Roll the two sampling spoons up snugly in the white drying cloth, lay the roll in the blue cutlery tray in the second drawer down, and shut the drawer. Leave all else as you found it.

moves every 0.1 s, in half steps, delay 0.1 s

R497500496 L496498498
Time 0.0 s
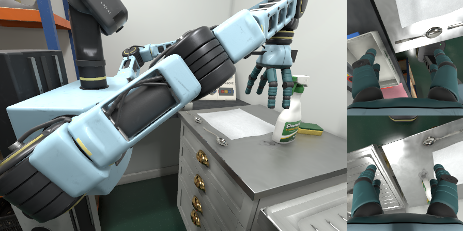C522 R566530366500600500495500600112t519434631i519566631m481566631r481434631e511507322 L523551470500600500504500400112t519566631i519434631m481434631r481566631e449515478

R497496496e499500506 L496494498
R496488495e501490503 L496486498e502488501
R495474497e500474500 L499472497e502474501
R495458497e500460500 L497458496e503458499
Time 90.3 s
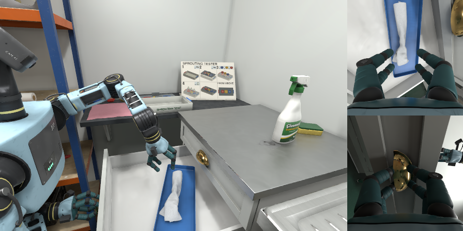C522 R430648374594507533507400502012t519481630i519510629m481510629r481482630e430633302 L496611391533594510594468487045t519531631i519469631m481468631r481531631e434545447

hold
L497498500
hold
R504500504t500508497i500487494m500488494r500513495
R531500514t500501499i500498499m500498499r500502499e500498480
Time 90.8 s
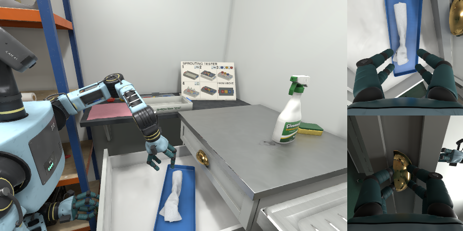C522 R430648374594507533507400502012t519481630i519510629m481510629r481482630e430633302 L495610391533594511594469487045t519531631i519469631m481468631r481531631e434544447

R561500523t500498500i500502500m500502500r500498500e500498466
R591502535t500497500i500504501m500504501r500496500e495498456
R611504541t500493501i500513502m500513502r500493501e494498458
R617504544t500484501i500526502m500526503r500484501e502496472
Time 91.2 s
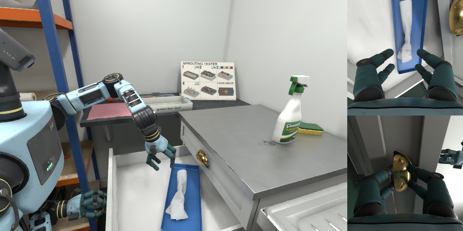C522 R438648377594508533508400502017t519478630i519511629m481511628r481478630e429633298 L495610391533594511594469487045t519531631i519469631m481468631r481531631e434544447

R618502542t500486501i500530501m500529502r500488501e521494490
R618500539t500493500i500529500m500529501e538490501
R618500539i500522499m500524499e548488511
R618500539t500502500i500514499m500518499
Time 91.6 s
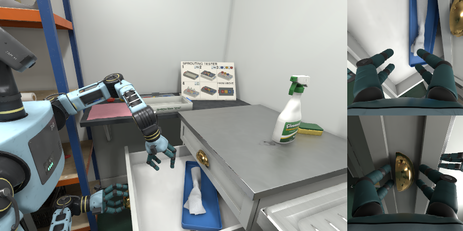C522 R456649384594508533508400502058t519465631i519539630m481535630r481466631e431632295 L495610391533594511594469487045t519531631i519469631m481468631r481531631e434544447

R618500539i500501501m500512500
R618498539i500496501m500507501
R618500539i500492502m500502502
R619500541i500490501m500498502e548480528
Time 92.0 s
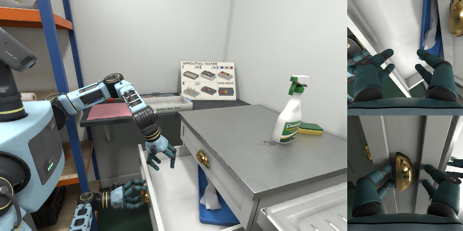C522 R474649390594508533507400502062t519466631i519545630m481547630r481466631e438630298 L495610391533594511594469487045t519531631i519469631m481468631r481531631e434544447

R619500541i500490501m500495502e547478532
R619500541i500491500m500492501e547476535
R618500539i500495500m500489501e542476538
R618502539i500498500m500487501e540476542
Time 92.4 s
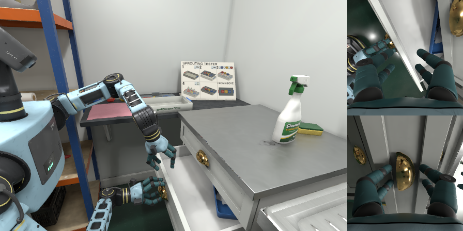C522 R493649396594507533507400502052t519466631i519535631m481546631r481466631e445627303 L495610391533594511594469487045t519531631i519469631m481468631r481531631e434544447

R618502539m500486501e537474545
R618502539m500486500e535472550
R617502538m500488500e533468555
R615500537m500490500
